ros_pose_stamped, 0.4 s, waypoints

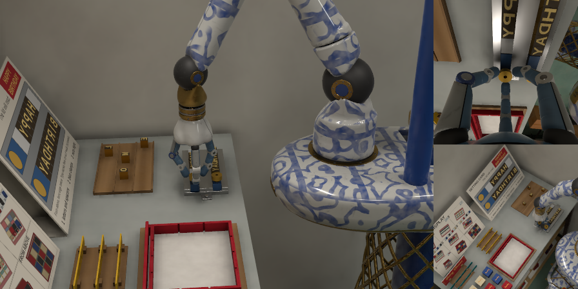R 403 -10 51, -1 -1 -100, -89 46 0, 27, tips 0 -21 147, 19 11 146, -19 11 147. Base. Camera 454 1406 851, -6 -89 -46, -100 8 -2
pose: {position: {x: 0.4035, y: -0.0104, z: 0.0507}, orientation: {x: 0.521, y: -0.854, z: 0.003, w: 0.005}}
gripper: {position: 0.0272}
thumb: {thumb_x: 0.0000, thumb_y: -0.0214, thumb_z: 0.1465}
index: {index_x: 0.0187, index_y: 0.0110, index_z: 0.1464}
middle: {middle_x: -0.0189, middle_y: 0.0106, middle_z: 0.1467}
base: {forward: 0.0000, left: 0.0000, turn_left: 0.000}

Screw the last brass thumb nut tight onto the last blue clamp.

pose: {position: {x: 0.4041, y: -0.0113, z: 0.0505}, orientation: {x: 0.624, y: -0.782, z: 0.003, w: 0.004}}
gripper: {position: 0.0074}
thumb: {thumb_x: 0.0000, thumb_y: -0.0167, thumb_z: 0.1459}
index: {index_x: 0.0145, index_y: 0.0080, index_z: 0.1456}
middle: {middle_x: -0.0137, middle_y: 0.0080, middle_z: 0.1457}
